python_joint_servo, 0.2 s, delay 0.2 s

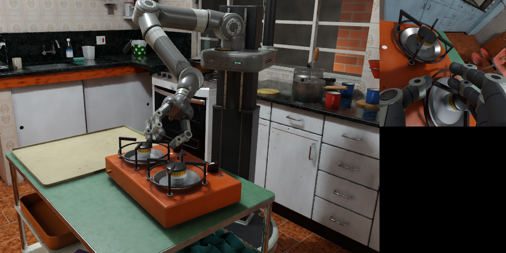R joints 46 79 56 118 26 -60 2, 729 68 156, 84 12 -53, 42 -76 49, 27, tips 0 -31 175, 30 20 175, 0 19 176, -30 40 179. Torso joints 941. Base. Camera 1651 640 545, -84 -44 -31, -47 88 1
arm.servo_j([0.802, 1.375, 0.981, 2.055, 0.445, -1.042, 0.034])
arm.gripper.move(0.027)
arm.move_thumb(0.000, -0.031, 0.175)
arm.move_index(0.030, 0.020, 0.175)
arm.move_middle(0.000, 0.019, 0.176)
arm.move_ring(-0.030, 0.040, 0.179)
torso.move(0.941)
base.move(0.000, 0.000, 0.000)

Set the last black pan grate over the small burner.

arm.servo_j([0.795, 1.381, 0.977, 2.054, 0.454, -1.064, 0.039])
arm.gripper.move(0.012)
arm.move_thumb(0.000, -0.016, 0.171)
arm.move_middle(0.000, 0.020, 0.176)
arm.move_ring(-0.030, 0.014, 0.172)
